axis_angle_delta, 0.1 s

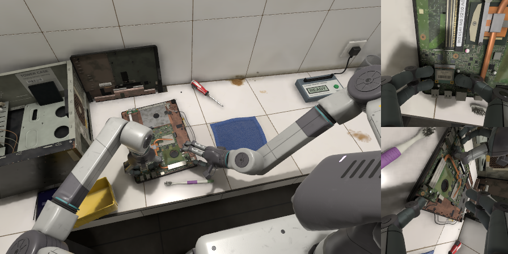R 476 99 63, 52 63 -58, 37 45 82, 68, tips 0 -41 145, 12 44 147, -12 44 147. L 479 277 16, 0 6 -100, 8 -100 -6, 32, tips 0 24 128, 12 -25 131, -12 -24 131. Camera 77 196 892, 53 -12 -84, -21 -98 1

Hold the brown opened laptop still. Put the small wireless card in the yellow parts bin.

right position: 0.1 0.0 -0.3; rotation: 0.94 -0.32 -0.08 0.1; gripper: 7.8; thumb: 0.0 -1.0 0.0; index: 0.0 0.0 0.0; middle: 0.0 0.0 0.0
left position: -0.1 0.1 -0.8; rotation: 0.95 0.31 0.09 1.3; gripper: 2.3; thumb: 0.0 -0.5 0.1; index: 0.0 0.5 0.0; middle: 0.0 0.5 0.0
